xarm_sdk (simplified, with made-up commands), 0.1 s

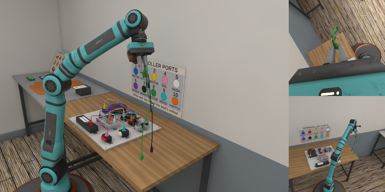R 266 -556 505, -19 -38 -90, -89 45 0, 12. Base. Camera -463 -1189 725, 72 61 -33, 66 -75 3
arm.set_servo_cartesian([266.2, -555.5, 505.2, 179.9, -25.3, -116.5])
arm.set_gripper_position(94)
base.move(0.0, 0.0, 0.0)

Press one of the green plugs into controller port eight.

arm.set_servo_cartesian([266.2, -555.6, 505.4, 180.0, -25.3, -116.6])
arm.set_gripper_position(0)
base.move(-0.1, -0.1, 0.0)
